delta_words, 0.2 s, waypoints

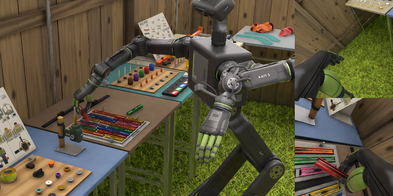R -301 885 1935, -3 100 6, -90 -1 -44, 14, tips 15 32 124, 24 60 125, 6 61 125, -10 42 56, -22 42 51. L 203 695 1229, 0 100 0, 54 0 84, 96, tips 15 12 123, 21 -106 124, 4 -106 125, -13 -107 122, -28 -104 102. Base. Camera 1753, 1 39 92, 100 -1 0

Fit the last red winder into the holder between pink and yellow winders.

R right 15 up 1 near 7 ccw 9 close 13t501511497i499495498m500495498r500499501l500500500 L right 0 B500500500
